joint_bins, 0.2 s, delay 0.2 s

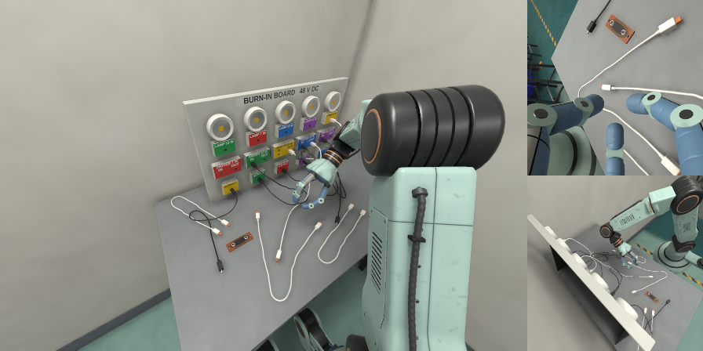R joints 43 16 98 37 100 29, 343 -133 931, -7 75 -66, 9 -65 -75, 26, tips 0 -21 146, 19 10 147, -18 10 147. Torso joints 87. Base. Head -31 39. Camera 74 165 1344, 66 -41 -63, -52 -85 0

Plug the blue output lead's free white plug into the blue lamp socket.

108 131 135 112 122 111 47 128 128 128 128 128 128 128 128 128 128 128 128 128 128 128
